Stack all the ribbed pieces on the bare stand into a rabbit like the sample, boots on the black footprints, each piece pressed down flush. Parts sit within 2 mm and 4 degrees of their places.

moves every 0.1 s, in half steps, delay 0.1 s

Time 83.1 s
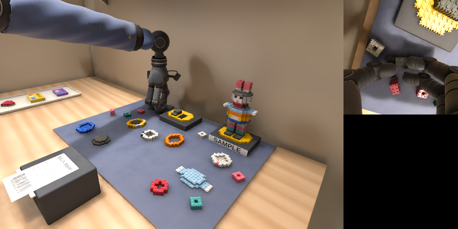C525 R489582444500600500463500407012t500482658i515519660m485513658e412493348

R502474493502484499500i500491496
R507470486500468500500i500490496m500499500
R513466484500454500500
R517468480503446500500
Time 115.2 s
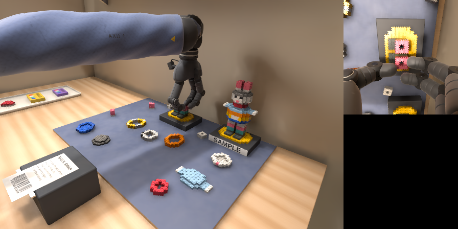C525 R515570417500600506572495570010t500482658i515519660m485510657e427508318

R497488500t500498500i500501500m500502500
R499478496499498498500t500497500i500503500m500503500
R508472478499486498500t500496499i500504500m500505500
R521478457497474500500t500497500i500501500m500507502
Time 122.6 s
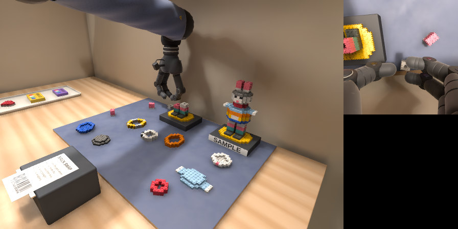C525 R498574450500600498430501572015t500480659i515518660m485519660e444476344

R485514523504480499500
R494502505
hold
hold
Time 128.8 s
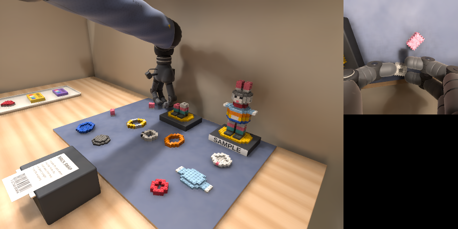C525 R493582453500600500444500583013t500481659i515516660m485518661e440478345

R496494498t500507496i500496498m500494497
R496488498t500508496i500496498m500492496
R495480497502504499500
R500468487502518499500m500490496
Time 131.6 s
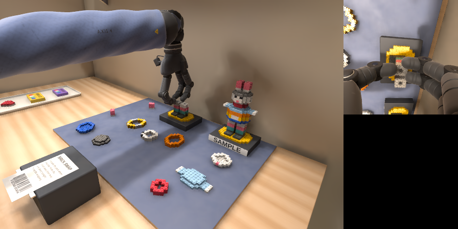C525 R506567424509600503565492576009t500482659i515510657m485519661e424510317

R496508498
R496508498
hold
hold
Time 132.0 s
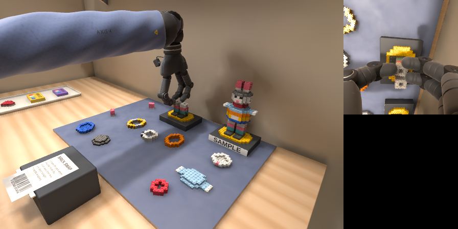C525 R506567424509599503565491576010t500482659i515510657m485519660e424510316

R497500500
R497496500
R497492500
hold
R497492500
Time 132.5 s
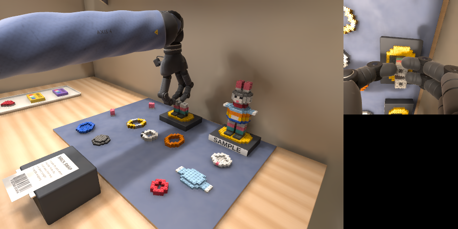C525 R506567424509600503565492576010t500482659i515510657m485519660e424510317

hold
hold
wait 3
R498498501
hold
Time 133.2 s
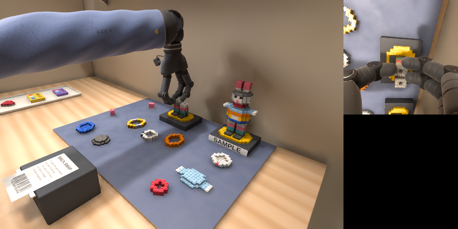C525 R506567424509600503565491576010t500482659i515510657m485519660e424510317

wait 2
R497494500
R497490500
R497488500
R497488500
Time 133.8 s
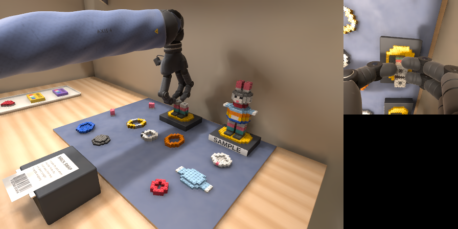C525 R506566424509600503565491576010t500482659i515510657m485519660e424510317

hold
R497494500
hold
hold
hold
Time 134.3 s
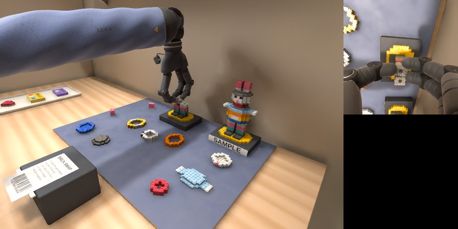C525 R506565424509600503565491576010t500482659i515510657m485519660e424510317

R497496500500496500500
R499498498497494500500
R499498498497492500500
R498498501499492498500
R497498500500490500500
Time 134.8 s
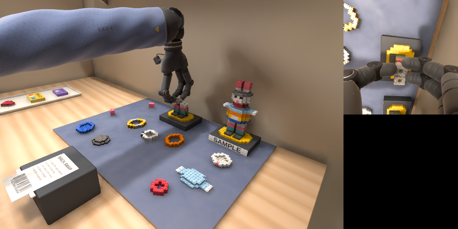C525 R506565424509600503561492579010t500482659i515510657m485519660e424509317

R497498500500492500500
R497498500498492501500
R497498500497492500500
hold
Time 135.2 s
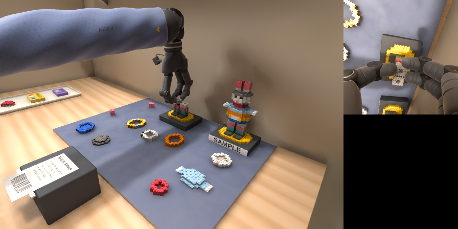C525 R506565424509600502556493583010t500482659i515510657m485519660e425509318

hold
hold
R499500498500496500500
R500504500
R500504500
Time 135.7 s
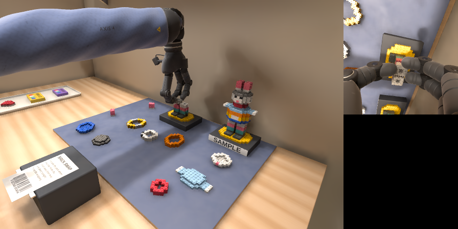C525 R506566424509600502554493584010t500482659i515510657m485519660e425509318

R497502500500498500500
hold
R497500500
R497502500
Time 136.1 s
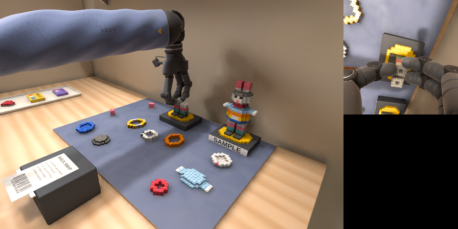C525 R506567424509600502553494585010t500482659i515510657m485519660e425509318

R497504500
R497506500
R497510500
hold
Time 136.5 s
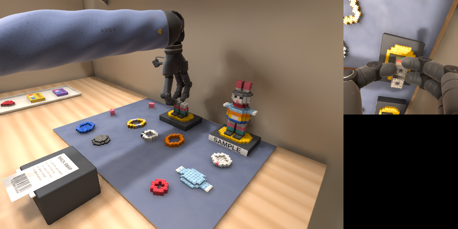C525 R506567424509600502553493585010t500481659i515510657m485519660e426509318

R496510498t500508497m500489496
R496510498500500500500
hold
R497508500
R497502500
R497496500
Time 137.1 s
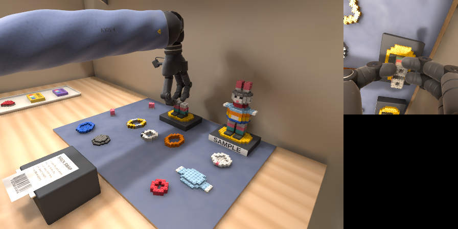C525 R506567424509600502553493585010t500482659i515510657m485519660e426509317

R497494500
R497494500
R497494500
hold
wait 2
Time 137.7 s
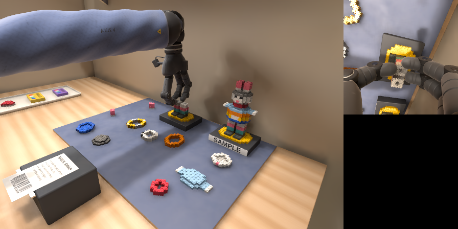C525 R506567424509600502553493585010t500482660i515510657m485518661e425509318

Rt500506497m500492496
Rt500502499m500497499
R497494500t500499500i500501500m500501500
Rt500498500i500502500m500502500
Rt500496500i500504500m500504500
Rt500494500i500507501m500506500
Rt500488499i500516501m500512499
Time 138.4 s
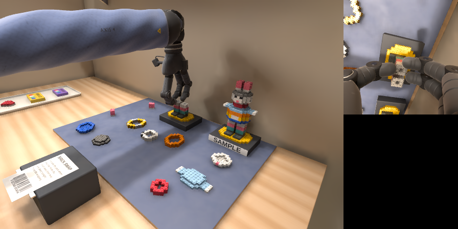C525 R506567424509600502553493585015t500479660i515513657m485521661e425509318

Rt500485500i500520503m500515502
Ri500516503m500510501
hold
R497496500t500498500i500504501
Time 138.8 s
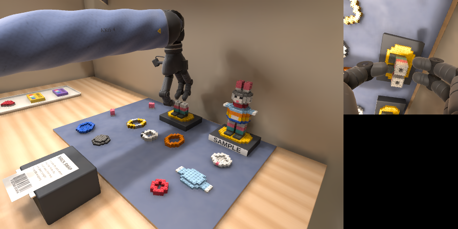C525 R506567424509600502553493585047t500464660i515532660m485535662e425509318

R497490500
R494484499500502500500
R472480495500508500500
R446482488501518502500
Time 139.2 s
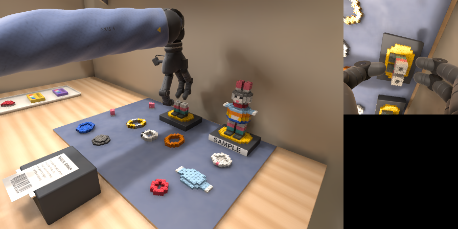C525 R506565424509600502554493584049t500463660i515535661m485535662e423510318

R419484481503526503500
R404488475500530503500
R392498473500532503500
R389506470500534503500
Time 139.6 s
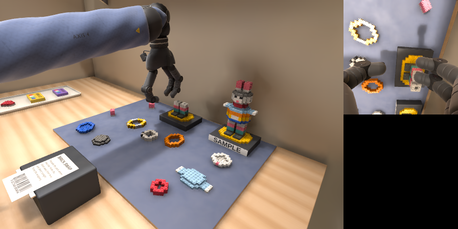C525 R491562420507600502567493574049t500463660i515535661m485535662e412517314

R389512470501536504500
R391514471501538504500
R389518472499538506500
R386520469498536504500
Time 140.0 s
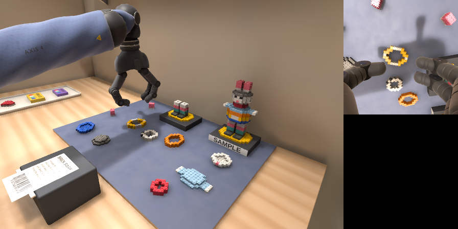C525 R466565412505600502586495551049t500463660i515535661m485535662e394527301

R389522470498536504500
R394524469500534503500
R399528472501534504500e447518455
R406532474499532506500
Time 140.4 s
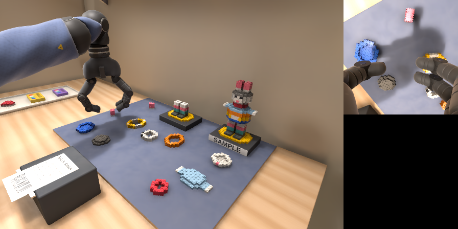C525 R443570405503600501596497527049t500463660i515535661m485535662e383532288

R424530480498526504500
R444528486498520504500
R474516493500512503500
hold
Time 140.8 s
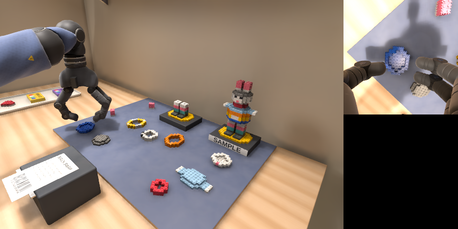C525 R429577402500600500600500509049t500463660i515535661m485535662e378534283

R497498500
hold
hold
hold
R499510498
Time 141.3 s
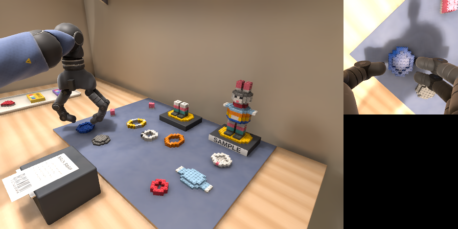C525 R428577401500600500600500508049t500463660i515535661m485535662e378534283

R499522498
R499524498
R497518500
R497510500
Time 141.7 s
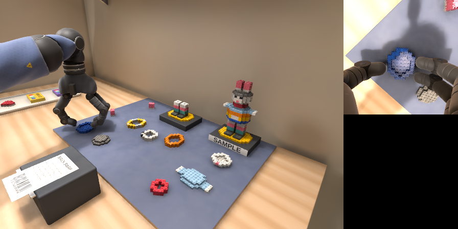C525 R428581401500600500600500508049t500463660i515535661m485535662e378534282

hold
hold
Rt500505499i500496499m500496498
Rt500506499i500495499
Rm500496499
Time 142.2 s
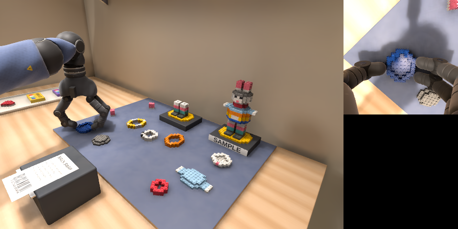C525 R428583401500600500600500508045t500465659i515533661m485533661e378534282

Rt500498500i500499499m500499499
Rt500501499i500497499m500497499
hold
Rt500503498i500497499m500497499
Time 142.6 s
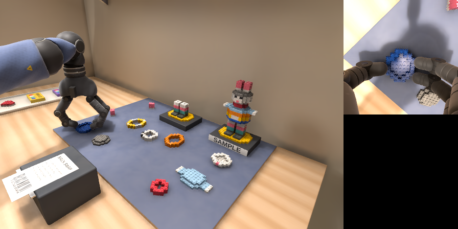C525 R428582401500600500600500508043t500465659i515531660m485531660e378534281

R497490500
R500482500t500504498i500496499m500496499
R517468504500496500500
R536458509500490500500t500505498
R557450515500484500500t500506498i500495499m500495499
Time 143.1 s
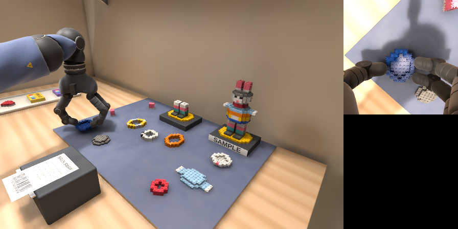C525 R431578402500600500600500510043t500465659i515531660m485531660e379533284

R574448517498480501500i500495498m500494498
R587454521500476500500
R593464522500476500500
R595470520499474498500t500507497i500494498
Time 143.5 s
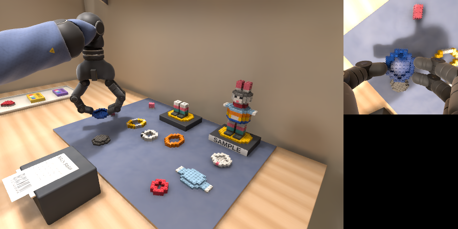C525 R448569406499600500597501525043t500465659i515531660m485531660e386530296

R596472522499474498500
R596476522500474500500
R599476522502474499500
R599478522502474499500
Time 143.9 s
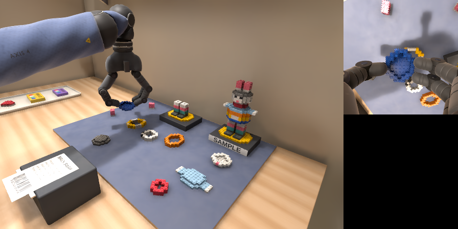C525 R469564411498600499590502544043t500465659i515531660m485531660e397523308

R599478522502474499500
R597480523502474499500
R599482522500472497500
R595488520500474497500
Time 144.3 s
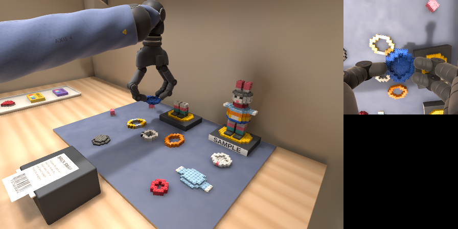C525 R490560416498600500580501561043t500465659i515531660m485531660e412514318

R591494519502476499500
R572500515502480499500
R553504511502486499500
R527504504502492499500
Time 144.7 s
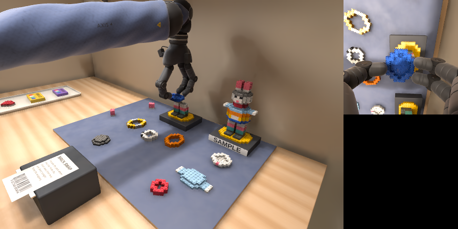C525 R507560420499600499569501572043t500465659i515531660m485531660e423507323

hold
hold
hold
R498502501502502496500
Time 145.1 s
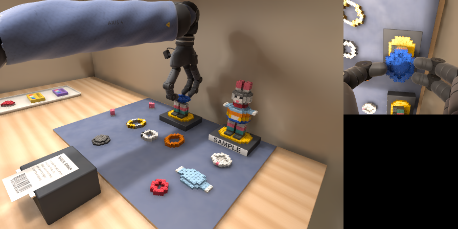C525 R511561421499600500567501575043t500465659i515531660m485531660e426505323

R498506501
R497508500502502496500
R497508500
R496506498
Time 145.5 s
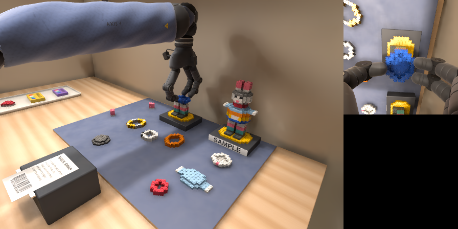C525 R511563421502600501568498574043t500465659i515531660m485531660e426507321

R497504500
R496506498
R496508498
R496512498
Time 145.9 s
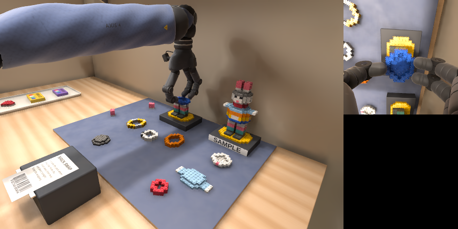C525 R511563421502600501568498574043t500465659i515531660m485531660e426507321

R496514498
hold
R495514497
hold
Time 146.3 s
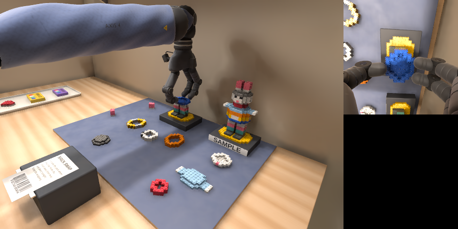C525 R511564421502600502567498574044t500465658i515531659m485531659e426506321

hold
R496506498t500504499i500497499m500497499
R497496500t500500501i500499500m500499500
R497486500t500499501i500501500m500501500
R494476499500498500500t500498503i500502500m500502500
